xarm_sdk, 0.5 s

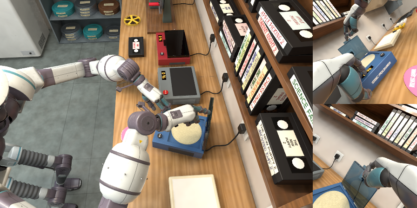R 893 -15 222, 47 12 -87, 85 20 49, 0, tips 43 101 109, 32 136 151, 7 50 80. L 769 158 77, 30 -17 -94, -73 59 -34, 50, tips 22 -23 153, 30 -94 155, 6 -93 154. Camera 725 -471 1001, 3 58 -81, 100 -6 -1
right.set_servo_cartesian([893.4, -14.8, 221.8, 151.0, -0.2, 103.6])
right.set_gripper_position(0)
right.move_thumb(42.9, 100.7, 108.5)
right.move_index(31.8, 136.4, 150.9)
right.move_middle(7.2, 50.2, 80.0)
left.set_servo_cartesian([768.5, 158.2, 77.1, -160.1, 3.3, -127.9])
left.set_gripper_position(358)
left.move_thumb(21.7, -23.1, 153.1)
left.move_index(29.8, -93.7, 154.5)
left.move_middle(5.8, -93.4, 154.4)

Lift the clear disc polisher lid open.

right.set_servo_cartesian([917.0, -21.6, 221.8, 150.5, -0.3, 103.5])
right.move_thumb(42.7, 101.9, 107.9)
right.move_index(28.4, 130.8, 152.7)
right.move_middle(7.2, 50.3, 80.0)
left.set_servo_cartesian([769.6, 158.2, 69.8, -161.2, 3.2, -127.9])
left.set_gripper_position(338)
left.move_thumb(21.6, -23.3, 153.1)
left.move_index(29.8, -88.8, 153.6)
left.move_middle(5.8, -92.5, 154.4)
